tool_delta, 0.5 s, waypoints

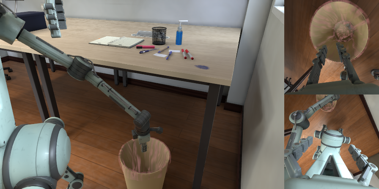R -241 113 596, 0 100 0, 21 0 -98, 116. L -4 701 757, 0 93 37, 26 36 -90, 34. Camera 1062, 0 47 88, 100 1 0

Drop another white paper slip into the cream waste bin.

L568479314493498491496
